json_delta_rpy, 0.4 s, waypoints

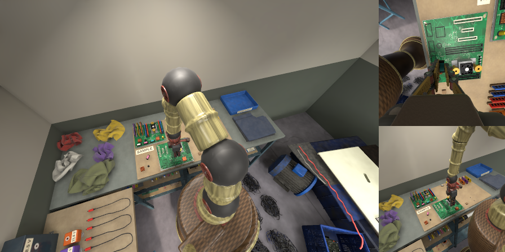R 424 -57 117, 0 0 -100, 91 -42 0, 14. Base. Camera 33 145 1045, 46 -37 -81, -63 -78 0

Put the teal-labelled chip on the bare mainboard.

{"arm": {"position": {"x": -27.9, "y": 11.2, "z": -42.8}, "rotation": {"roll": 0.0, "pitch": 0.1, "yaw": 4.1}, "grip": 0.00}}
